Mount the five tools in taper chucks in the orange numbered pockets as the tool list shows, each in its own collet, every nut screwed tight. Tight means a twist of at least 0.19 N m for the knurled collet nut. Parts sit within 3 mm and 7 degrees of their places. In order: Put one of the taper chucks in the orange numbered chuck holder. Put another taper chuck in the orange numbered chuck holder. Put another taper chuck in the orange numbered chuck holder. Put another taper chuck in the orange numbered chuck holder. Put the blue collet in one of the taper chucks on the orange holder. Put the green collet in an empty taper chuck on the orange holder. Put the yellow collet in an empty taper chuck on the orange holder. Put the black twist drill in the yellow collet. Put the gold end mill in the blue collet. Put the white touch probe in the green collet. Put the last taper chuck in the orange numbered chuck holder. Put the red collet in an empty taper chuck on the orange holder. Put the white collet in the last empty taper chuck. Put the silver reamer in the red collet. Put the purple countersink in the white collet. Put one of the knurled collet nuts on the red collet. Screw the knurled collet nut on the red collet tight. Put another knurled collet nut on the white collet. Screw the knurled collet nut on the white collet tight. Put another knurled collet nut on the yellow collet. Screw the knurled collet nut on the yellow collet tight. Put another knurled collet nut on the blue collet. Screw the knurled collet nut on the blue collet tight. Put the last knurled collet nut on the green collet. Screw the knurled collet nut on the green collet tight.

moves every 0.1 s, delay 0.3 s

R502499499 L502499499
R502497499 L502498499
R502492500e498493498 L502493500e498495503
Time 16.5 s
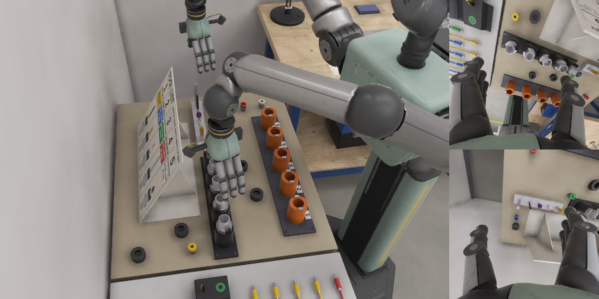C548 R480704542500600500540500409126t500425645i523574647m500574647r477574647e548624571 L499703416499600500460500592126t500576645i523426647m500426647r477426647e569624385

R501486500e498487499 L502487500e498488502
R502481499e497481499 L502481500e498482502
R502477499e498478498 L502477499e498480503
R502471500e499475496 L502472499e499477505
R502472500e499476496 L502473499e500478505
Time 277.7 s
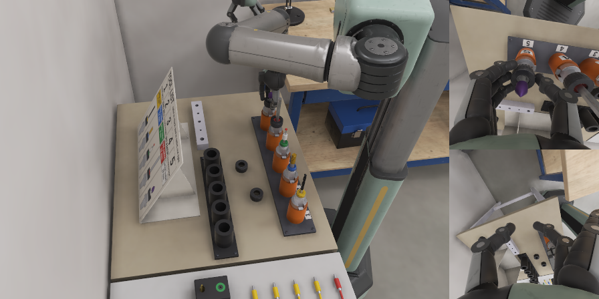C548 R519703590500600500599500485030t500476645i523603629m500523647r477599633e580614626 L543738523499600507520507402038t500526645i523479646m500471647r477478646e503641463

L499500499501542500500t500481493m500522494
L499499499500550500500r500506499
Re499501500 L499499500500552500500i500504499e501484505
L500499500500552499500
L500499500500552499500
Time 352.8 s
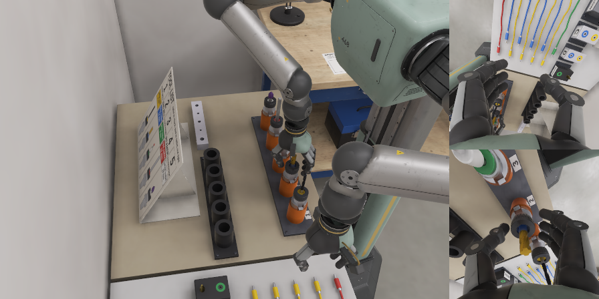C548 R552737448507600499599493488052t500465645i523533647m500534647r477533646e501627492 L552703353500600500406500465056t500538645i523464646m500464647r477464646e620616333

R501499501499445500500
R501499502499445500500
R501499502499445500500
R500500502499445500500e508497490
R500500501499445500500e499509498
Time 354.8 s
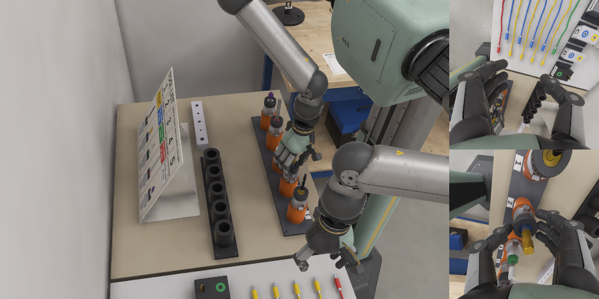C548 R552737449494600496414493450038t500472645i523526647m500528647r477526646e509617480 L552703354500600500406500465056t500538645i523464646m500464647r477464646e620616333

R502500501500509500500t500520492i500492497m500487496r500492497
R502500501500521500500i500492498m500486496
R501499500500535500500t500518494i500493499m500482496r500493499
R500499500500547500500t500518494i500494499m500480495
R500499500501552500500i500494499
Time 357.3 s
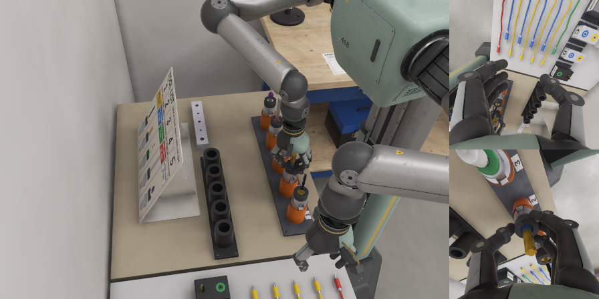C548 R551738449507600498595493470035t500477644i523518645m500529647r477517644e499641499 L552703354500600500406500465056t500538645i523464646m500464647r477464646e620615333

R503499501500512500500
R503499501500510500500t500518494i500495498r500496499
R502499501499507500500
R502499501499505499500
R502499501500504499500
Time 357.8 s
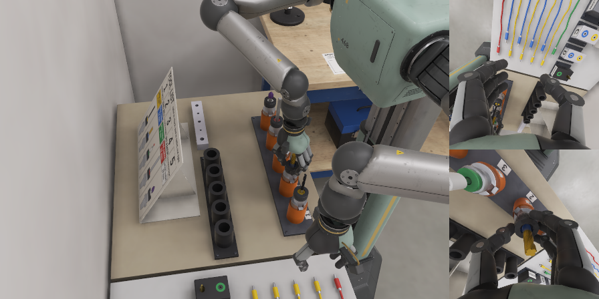C548 R551738449506600497583493445035t500477644i523517645m500529647r477517644e499639499 L552703354500600500406500465056t500538645i523464646m500464647r477464646e620616333

R502499500500504500500
R502499500500504500500
R502499500500505500500
R502499501499505500500
R502499501499504500500
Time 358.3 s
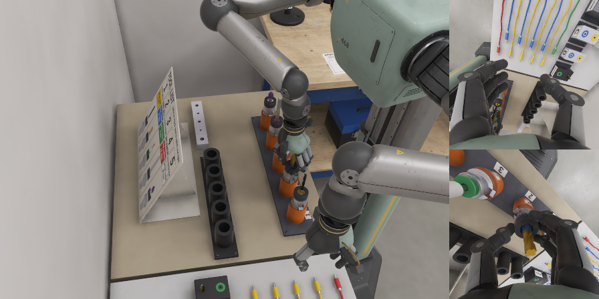C548 R551738449506600496579493439035t500477644i523517645m500529647r477517644e499640499 L552703354500600500406500465056t500538645i523464646m500464647r477464646e620616333

R502499501500504499500
R502499500500504499500
R502499500500504500500
R502499501499507500500
R501499501500499500500
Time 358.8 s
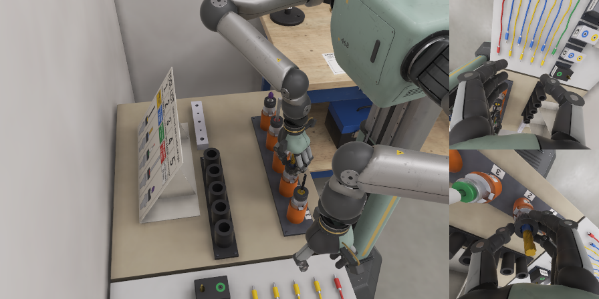C548 R551738449506600496574493433035t500477644i523516645m500529647r477517645e499640500 L552703354500600500406500465056t500538645i523464646m500464647r477464646e620616333

Ri500497499r500495498
hold
hold
hold
R501499501499504500500
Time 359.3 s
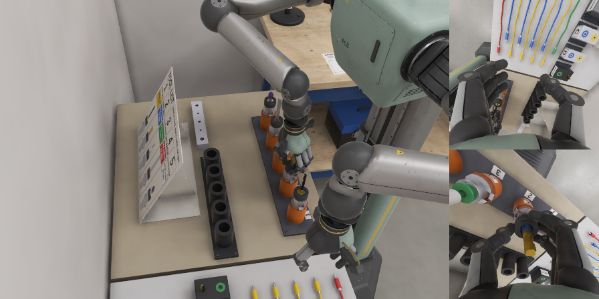C548 R551738449505600496574494433035t500477644i523516645m500529647r477517644e499641499 L552703354500600500406500465056t500538645i523464646m500464647r477464646e620616333

R501499501500506500500
R501499501500506500500
R501499501500505500500
R501499501500504500500
hold
hold
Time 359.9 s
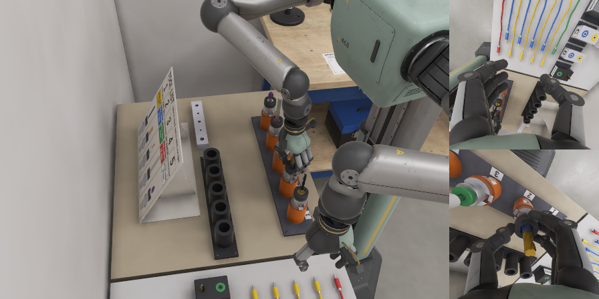C548 R551738449505600496570494428035t500477644i523516644m500529647r477517644e499641500 L552703354500600500406500465056t500538645i523464646m500464647r477464646e620616333

Rt500514495i500498499m500485496r500495498
Rt500505499i500499500m500495499r500498499
R501498501t500499500i500501500m500501500r500501500
hold
R500499501i500502500m500501500r500501500
Rt500500499m500501500r500501500
Rt500498500i500504500m500503500r500503500
R500497501t500493500i500512501m500507500r500510501
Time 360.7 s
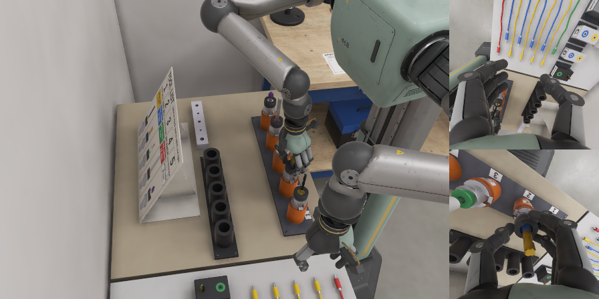C548 R551737449505600496568494427039t500474645i523516645m500531647r477519645e499641499 L552703354500600500406500465056t500538645i523464646m500464647r477464646e620616333

R500487501t500488500i500519501m500509499r500516501e499482498
R500475502i500521501r500514501e498467498
R498464505500499500500t500493500i500511501m500503500r500509501e496463506
R492457509500498500500i500504501m500499500e494465518
R481457517500496500500i500499500e492465533
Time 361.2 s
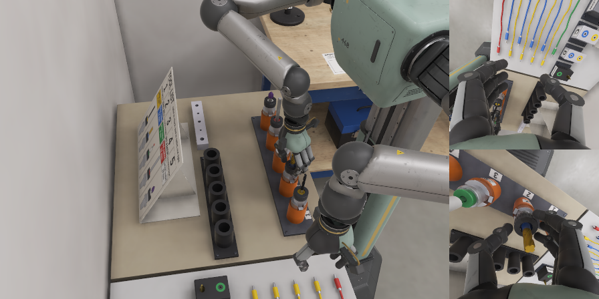C548 R551735449505600495567493426050t500469645i523526645m500537647r477527645e498638499 L552703354500600500406500465056t500538645i523464646m500464647r477464646e620616333

R471460525500493500500m500497500e495456544
R463460529500492500500i500499500m500497500e498454554
R462462531500491499500e502466558
R461464533500491499500
R459466533500491500500
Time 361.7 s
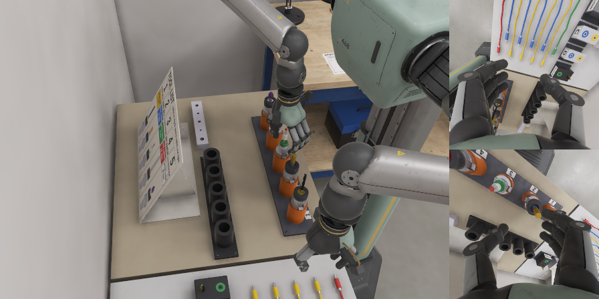C548 R543713456505600495572493430058t500463645i523537646m500538647r477536646e496616512 L552703353500600500406500465056t500538645i523464646m500464647r477464646e620616333

R458470534501490501500e515475550
R456472534501490501500e518475547
R456475535501490500500e520478541
R454479537500489500500e520483536
R453484537500489500500e515493530
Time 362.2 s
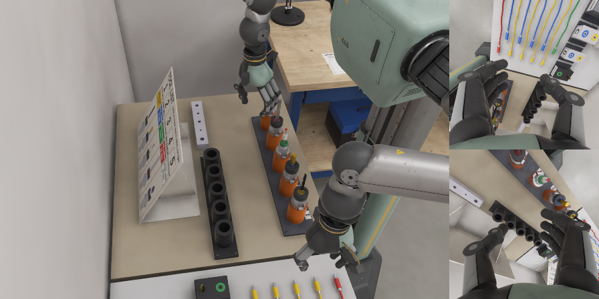C548 R521694473506600496583493444056t500463645i523536646m500536647r477536646e500601545 L552703354500600500406500465056t500538645i523464646m500464647r477464646e620616333

R452488538500489501500e511500523
R452493539501489501500e507502517
R452498539501489501500e504503511
R452504538501489501500e501504506
R452508538501489501500e498506502
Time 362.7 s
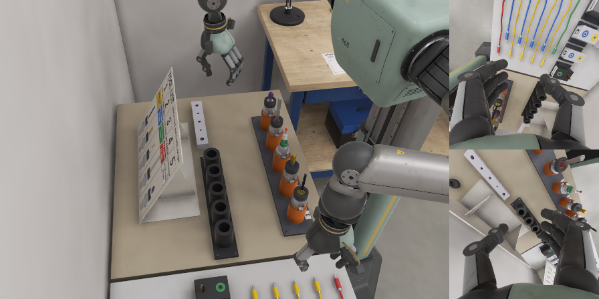C548 R492683495507600497593492464056t500463645i523536646m500536647r477536646e511595567 L552703354500600500406500465056t500538645i523464646m500464647r477464646e620616333

R454513537500489501500e495507497
R454518537500489501500e492508493
R455522536501490501500e489511489
R456526535501490501500e486516486
R457530534501490501500
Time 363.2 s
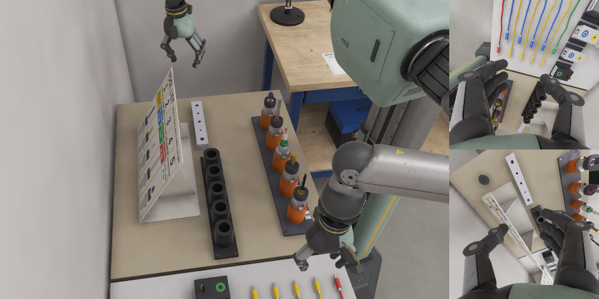C548 R469686514508600498598492482056t500463645i523536646m500536647r477536646e511598570 L552703354500600500406500465056t500538645i523464646m500464647r477464646e620616333

R459532532501490501500
R464534528500491501500e482528479
R471537523500493502500e483535482
R483544514501496502500e487537487
R494548505501498501500e490537490
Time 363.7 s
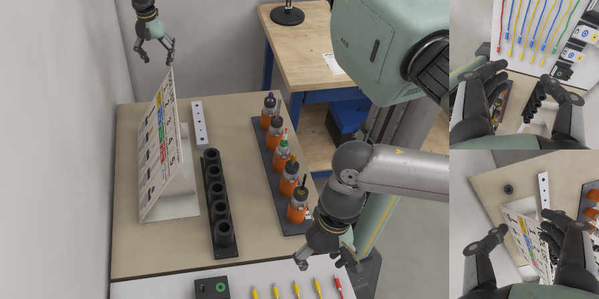C548 R444700533509600500600491501056t500463645i523536646m500536647r477536646e504606562 L552703354500600500406500465056t500538645i523464646m500464647r477464646e620616333

R500550501e492537491
R501550500e493537490
R502550500e495540489
R502549499e496539486
R502548500
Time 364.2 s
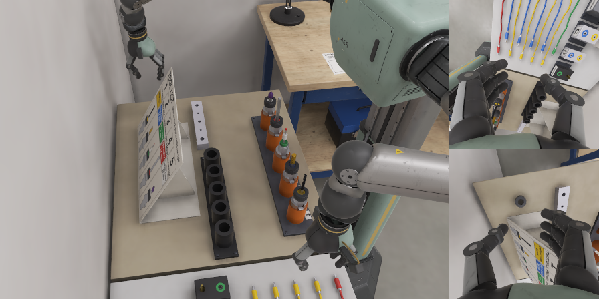C548 R435724540508600501599492508056t500463645i523536646m500536647r477536646e497625556 L552703354500600500406500465056t500538645i523464646m500464647r477464646e621616333

R501543500
R502533500
R502522500
R502510501
hold
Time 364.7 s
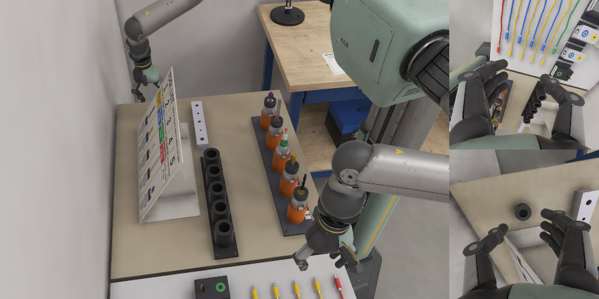C548 R435751540508600501599492508056t500463645i523536646m500536647r477536646e496644549 L552703354500600500406500465056t500538645i523464646m500464647r477464646e621616333

hold
R502499500
hold
hold
hold
